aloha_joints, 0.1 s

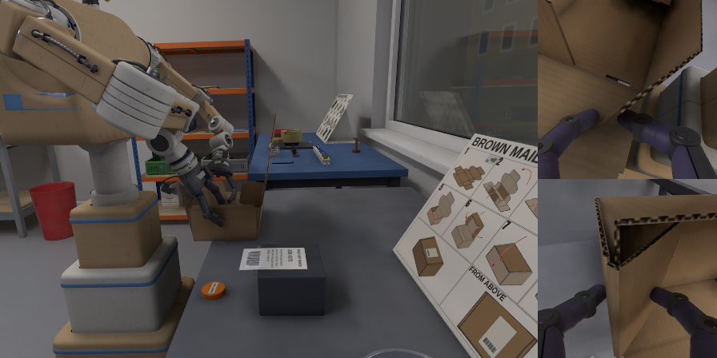R joints 63 28 -97 123 -67 -57 86, 324 -121 66, 43 23 -88, 2 97 26, 42, tips 0 -28 147, 0 30 147. L joints 40 53 -84 104 -29 4 144, 276 135 26, 4 -75 -66, -92 -28 27, 17, tips 0 -2 140, 0 -36 146. Torso joints 530. Base. Camera 465 -898 364, -2 97 -26, 100 1 -3
[0.706, 0.923, -1.470, 1.812, -0.503, 0.063, 2.513, 0.14, 0.000, -0.002, 0.140, 0.000, -0.036, 0.146, 1.098, 0.495, -1.694, 2.152, -1.168, -1.000, 1.500, 0.33, 0.000, -0.028, 0.147, 0.000, 0.030, 0.147, 0.530, 0.000, 0.000, 0.000]

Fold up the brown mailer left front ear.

[0.708, 0.916, -1.472, 1.799, -0.511, 0.070, 2.520, 0.16, 0.000, -0.003, 0.140, 0.000, -0.040, 0.147, 1.100, 0.401, -1.715, 2.072, -1.288, -0.996, 1.609, 0.25, 0.000, -0.026, 0.146, 0.000, 0.022, 0.146, 0.529, 0.000, 0.000, 0.000]
